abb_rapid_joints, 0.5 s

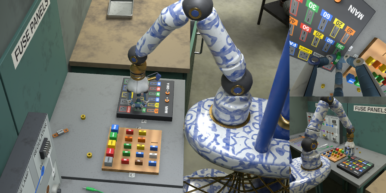R joints -5 24 -11 123 9 34 -109, 432 -22 67, -1 1 -100, -11 99 1, 3, tips 0 -12 145, 5 6 143, -5 7 143. Torso joints 517. Base. Camera 181 1155 1212, 14 -72 -68, -98 -20 1
MoveAbsJ [-5.4,24.2,-10.8,123.4,9.3,33.7,-108.7], vmax, fine, tool0;
g_MoveTo 2.6;
Set_thumb [0.0,-11.8,144.7];
Set_index [4.9,6.5,143.2];
Set_middle [-4.6,6.5,142.9];
Set_torso [517.4];
Set_base [0.0,0.0,0.0];

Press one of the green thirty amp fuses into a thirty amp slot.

MoveAbsJ [-5.6,24.8,-10.9,123.8,9.2,32.6,-108.4], vmax, fine, tool0;
g_MoveTo 40.8;
Set_thumb [0.0,21.6,119.6];
Set_index [-27.3,-16.5,104.9];
Set_middle [27.3,-16.4,105.3];
Set_base [-0.1,0.2,0.0];
